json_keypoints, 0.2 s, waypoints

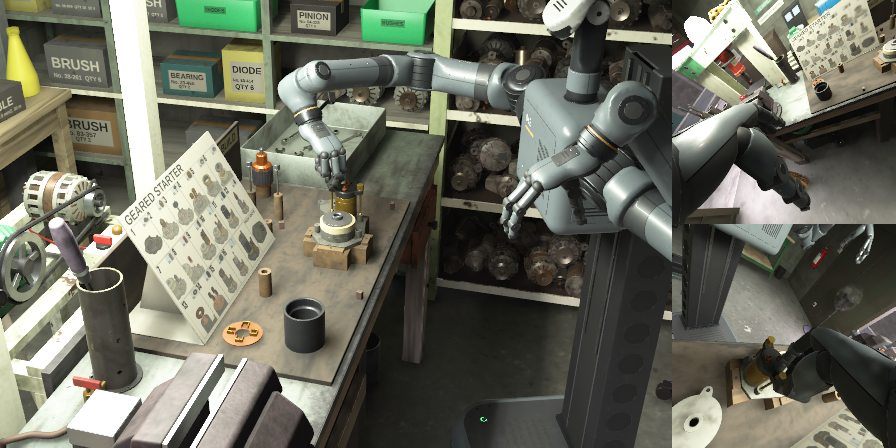R 546 -176 964, -2 3 -100, -48 87 3, 9, tips 16 35 124, 25 61 125, 6 59 124, -13 40 66. L 249 423 1175, 0 1 -100, -100 0 0, 96, tips 17 13 122, 29 -106 123, 6 -107 125, -18 -107 121. Base. Camera 677 1584 1848, -7 -87 -49, -100 8 -1
{"right": {"points": [547.6, -179.6, 1083.6, 552.4, -188.5, 963.2, 538.6, -163.4, 964.2], "thumb": [16.4, 35.2, 123.8], "index": [24.8, 61.3, 124.9], "middle": [5.6, 59.4, 124.3], "ring": [-13.1, 39.8, 66.4]}, "left": {"points": [249.5, 422.0, 1295.4, 191.0, 422.7, 1175.7, 307.0, 422.7, 1175.2], "thumb": [16.9, 12.7, 122.0], "index": [29.1, -106.0, 123.5], "middle": [5.6, -106.9, 124.6], "ring": [-18.0, -107.0, 121.0]}, "base": [0.0, 0.0, 0.000]}

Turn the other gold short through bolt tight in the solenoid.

{"right": {"points": [543.9, -180.5, 1083.5, 544.6, -185.4, 963.2, 543.2, -165.4, 964.0], "thumb": [17.4, 44.2, 120.8], "index": [23.8, 55.3, 122.9], "middle": [5.6, 53.3, 122.6], "ring": [-13.1, 39.8, 63.4]}, "left": {"points": [248.9, 421.6, 1295.6, 190.4, 422.4, 1175.9, 306.4, 422.4, 1175.4]}}
